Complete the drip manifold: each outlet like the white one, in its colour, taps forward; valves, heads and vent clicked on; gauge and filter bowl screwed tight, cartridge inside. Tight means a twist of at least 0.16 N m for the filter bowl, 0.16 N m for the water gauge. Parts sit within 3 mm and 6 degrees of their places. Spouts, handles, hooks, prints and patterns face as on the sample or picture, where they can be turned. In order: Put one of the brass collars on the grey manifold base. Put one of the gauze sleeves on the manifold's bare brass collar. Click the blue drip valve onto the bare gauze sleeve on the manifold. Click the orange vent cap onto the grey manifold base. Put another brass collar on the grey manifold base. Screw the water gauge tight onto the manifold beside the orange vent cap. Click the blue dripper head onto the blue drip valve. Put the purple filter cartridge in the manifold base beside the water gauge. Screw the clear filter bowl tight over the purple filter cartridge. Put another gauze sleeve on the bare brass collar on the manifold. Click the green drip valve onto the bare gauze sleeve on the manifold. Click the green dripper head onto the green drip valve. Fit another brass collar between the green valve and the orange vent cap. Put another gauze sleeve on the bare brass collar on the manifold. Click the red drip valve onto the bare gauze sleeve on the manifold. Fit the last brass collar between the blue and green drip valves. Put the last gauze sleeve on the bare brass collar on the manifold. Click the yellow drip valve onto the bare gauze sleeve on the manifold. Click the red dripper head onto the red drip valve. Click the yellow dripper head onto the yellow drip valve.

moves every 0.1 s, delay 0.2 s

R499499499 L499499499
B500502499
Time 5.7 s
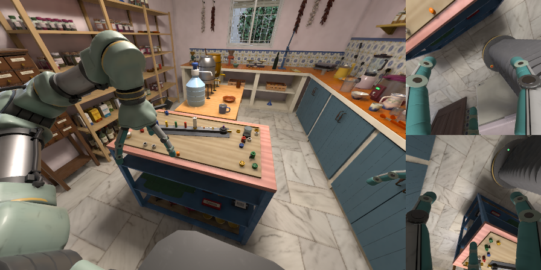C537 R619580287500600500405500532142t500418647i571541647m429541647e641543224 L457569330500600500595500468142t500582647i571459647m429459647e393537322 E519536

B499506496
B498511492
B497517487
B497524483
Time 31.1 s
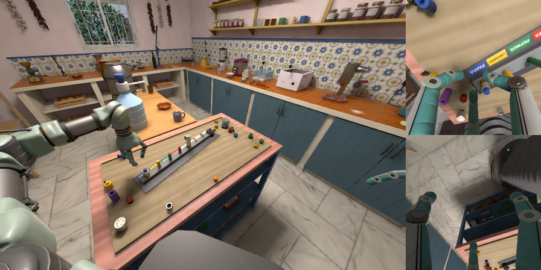C537 R619580287500600500405500532142t500418647i571541647m429541647e642543224 L416617368501600500555500583041t500529647i525486647m475486647e377558309 E519536

L449501537500444501500
L449502536501445501500
L450503535501446501500
L456506531501452501500
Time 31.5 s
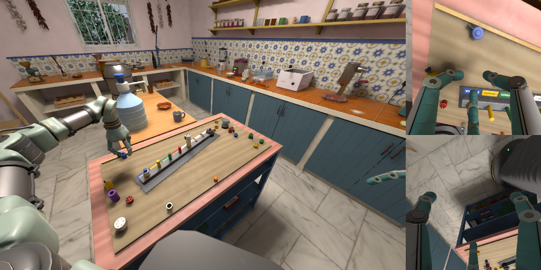C537 R619580287500600500405500532142t500418647i571541647m429541647e642543224 L397618382501600499489501599041t500529647i525486647m475486647e381560313 E519536

L466508525500462501500
L483513515500477501500
L498516507
L505513501501497501500
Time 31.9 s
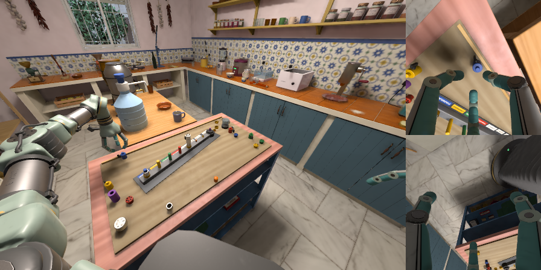C537 R619580287500600500405500532142t500418647i571541647m429541647e642543224 L384621391501600499443501582041t500529647i525486647m475486647e390561321 E519536

hold
hold
hold
hold
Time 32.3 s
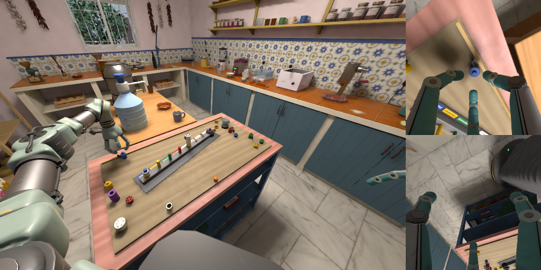C537 R619580287500600500405500532142t500418647i571541647m429541647e642543224 L385625392500600500440500580041t500529647i525486647m475486647e390563321 E519536

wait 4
L501498498
hold
hold
hold
L500501500
L500504500
L500510500
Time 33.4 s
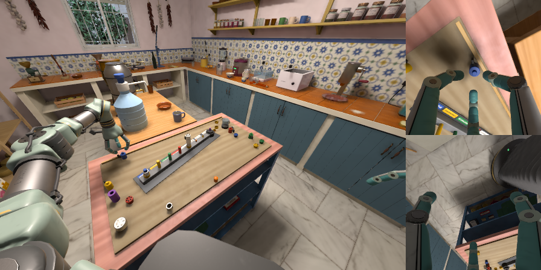C537 R619580287500600500405500532142t500418647i571541647m429541647e642543224 L385625392500600500441500580041t500529647i525486647m475486647e390563321 E519536

L500515499
L500521499
L500525499t500496500i496502500m505503500
L500523498t500495500i495503500
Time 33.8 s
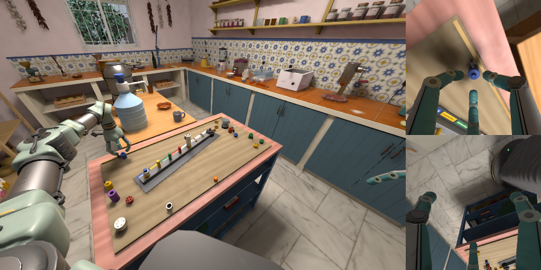C537 R619580287500600500405500532142t500418647i571541647m429541647e642543224 L385630392500600500441500581041t500529647i525486647m475486647e392566322 E519536

L501517498t500495500m505503500
Lt500495500i495503500m506503500
L500502499t500495500i495503500m505503500
Lt500495500i495503500m505503500
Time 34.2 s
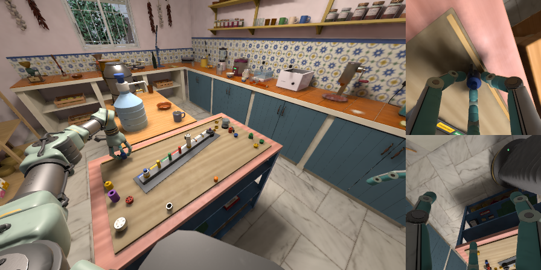C537 R619580287500600500405500532142t500418647i571541647m429541647e642543224 L385637392500600500441500581030t500523647i520488647m480489647e393569322 E519536

Lt500497500i497501499
Lt500496498i494503497m507504497
L501497498t500492496i489506494m512507493
L503490496500501500500t500489495i486509492m515509491
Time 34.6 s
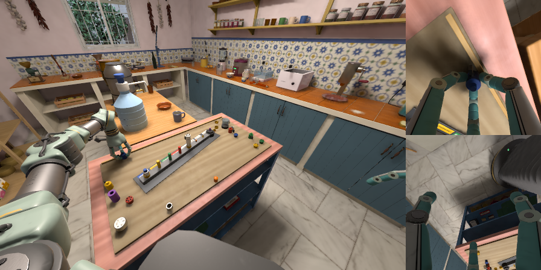C537 R619580287500600500405500532142t500418647i571541647m429541647e642543224 L385637393500600500441500580024t500521647i518489647m483490648e393569323 E519536

L507479493500503500500
L516468486500509500500m514507492
L526463478500516500500m514507493
L536462470500522500500i486507493
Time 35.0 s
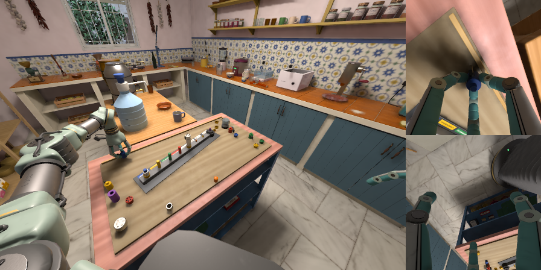C537 R619580287500600500405500532142t500418647i571541647m429541647e642543224 L388632391500600500444500583022t500520646i517491646m484491646e389566320 E519536

L542465465500526500500
L545469463500529500500
L547471463500530499500
L547472462499530499500
